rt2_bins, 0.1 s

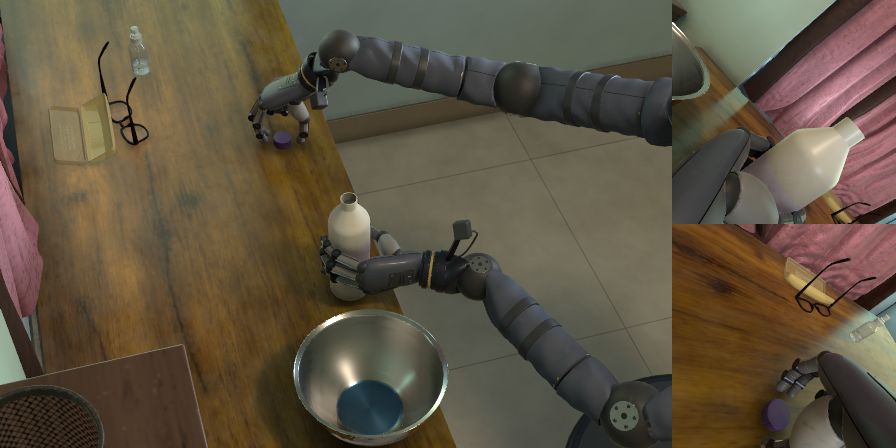R 648 -627 21, 0 1 -100, 91 -42 0, 50, tips 15 14 124, 24 79 126, 6 80 125, -10 40 66, -21 39 59. L 631 -288 113, 45 -89 0, -89 -45 0, 40, tips 16 -19 124, 21 -75 125, 5 -73 125, -12 -77 121, -28 -90 109. Camera 942 828 1419, -18 -65 -74, -96 27 -1

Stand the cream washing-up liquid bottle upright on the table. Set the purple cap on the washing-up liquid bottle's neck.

0 128 128 126 128 128 128 121 128 128 128 128 128 128 128 128 128 128 128 128 128 128 128 128 128 128 128 128 128 189 128 128 128 128 128 128 128 128 128 128 128 128 128 128 128
